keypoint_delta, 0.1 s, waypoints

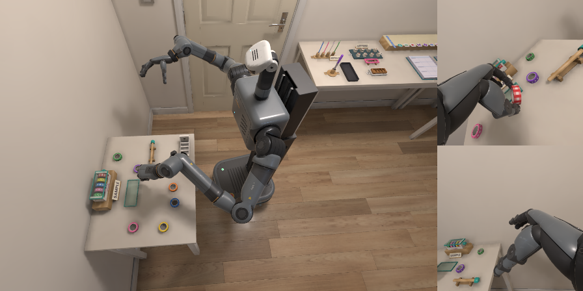R -308 818 880, -28 61 -74, -96 -21 20, 96, tips 17 -13 122, 29 106 124, 6 107 125, -18 107 121. L -309 1013 422, -19 98 2, 97 19 -11, 23, tips 17 -18 124, 26 -71 125, 6 -45 64, -14 -42 56. Base. Camera 1105, 3 86 51, 100 -3 0

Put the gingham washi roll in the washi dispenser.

R500500499 L530500540499494538528503530t503485498i499516496m500500500r500500500 B500500500
